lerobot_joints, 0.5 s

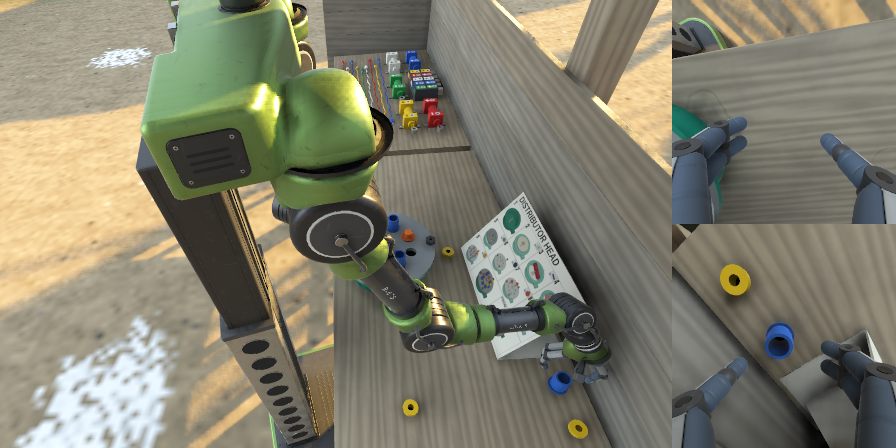R joints 8 18 65 -29 -52 -132, 617 -334 921, 1 0 -100, -72 70 0, 80, tips 0 -49 145, 12 48 147, -12 48 147. L joints 44 -11 102 -14 -52 -158, 338 492 934, 0 0 -100, 49 87 0, 80, tips 0 49 145, 12 -48 146, -12 -48 146. Torso joints 827. Base. Camera 16 -561 1888, 13 68 -72, 96 -26 -7
{"right_j1.pos": 7.7, "right_j2.pos": 17.9, "right_j3.pos": 65.2, "right_j4.pos": -28.6, "right_j5.pos": -52.3, "right_j6.pos": -131.7, "right_grip.pos": 63, "right_thumb_x.pos": 0.0, "right_thumb_y.pos": -48.9, "right_thumb_z.pos": 145.3, "right_index_x.pos": 11.5, "right_index_y.pos": 47.9, "right_index_z.pos": 146.6, "right_middle_x.pos": -11.5, "right_middle_y.pos": 47.7, "right_middle_z.pos": 146.8, "left_j1.pos": 43.5, "left_j2.pos": -11.5, "left_j3.pos": 101.8, "left_j4.pos": -13.8, "left_j5.pos": -52.5, "left_j6.pos": -157.8, "left_grip.pos": 63, "left_thumb_x.pos": 0.0, "left_thumb_y.pos": 49.1, "left_thumb_z.pos": 145.4, "left_index_x.pos": 11.5, "left_index_y.pos": -47.8, "left_index_z.pos": 146.4, "left_middle_x.pos": -11.5, "left_middle_y.pos": -47.9, "left_middle_z.pos": 146.3, "t1.pos": 826.6, "forward.pos": 0.0, "left.pos": 0.0, "turn_left.pos": 0.0}

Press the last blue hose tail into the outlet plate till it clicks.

{"right_j1.pos": 8.0, "right_j2.pos": 18.6, "right_j3.pos": 62.3, "right_j4.pos": -29.4, "right_j5.pos": -50.1, "right_j6.pos": -130.6, "right_grip.pos": 55, "right_thumb_x.pos": 0.0, "right_thumb_y.pos": -40.4, "right_thumb_z.pos": 145.3, "right_index_x.pos": 11.5, "right_index_y.pos": 39.9, "right_index_z.pos": 146.6, "right_middle_x.pos": -11.5, "right_middle_y.pos": 39.7, "right_middle_z.pos": 146.8, "left_j1.pos": 43.5, "left_j2.pos": -11.4, "left_j3.pos": 101.8, "left_j4.pos": -13.8, "left_j5.pos": -52.5, "left_j6.pos": -157.8, "left_grip.pos": 63, "left_thumb_x.pos": 0.0, "left_thumb_y.pos": 49.0, "left_thumb_z.pos": 145.5, "left_index_x.pos": 11.5, "left_index_y.pos": -48.3, "left_index_z.pos": 146.2, "left_middle_x.pos": -11.5, "left_middle_y.pos": -47.8, "left_middle_z.pos": 146.0, "t1.pos": 826.6, "forward.pos": 0.1, "left.pos": 0.0, "turn_left.pos": 0.0}
